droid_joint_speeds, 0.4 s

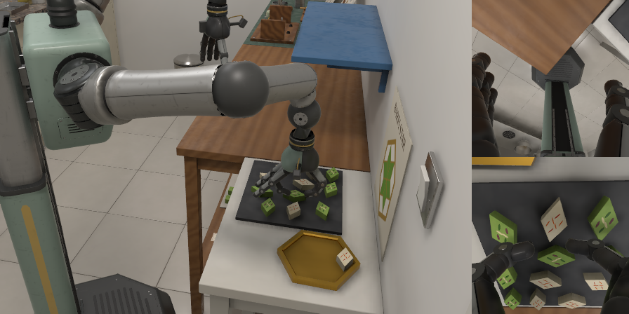R joints 114 50 -123 100 -73 11 -12, 534 -332 61, 1 -2 -100, -87 49 -2, 33, tips 0 -26 129, 23 103 129, 0 24 131, -23 102 129. L joints 141 23 -117 108 -72 42 -100, 473 108 272, 0 0 -100, 0 -100 0, 126, tips 0 76 145, 23 -74 147, 0 -74 147, -23 -74 147. Torso joints 687. Base. Camera 34 -1141 741, 32 79 -52, 93 -37 2

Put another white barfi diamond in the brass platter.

[-0.07, -0.46, 0.09, 0.17, 0.13, 0.01, 0.02, 0.74, 0.000, 0.000, 0.000, 0.000, 0.000, 0.000, 0.000, 0.000, 0.000, 0.000, 0.000, 0.000, 0.00, 0.00, 0.00, 0.00, 0.00, 0.00, 0.00, 0.00, 0.000, 0.000, 0.000, 0.000, 0.000, 0.000, 0.000, 0.000, 0.000, 0.000, 0.000, 0.000, 0.002, 0.000, 0.000, 0.000]
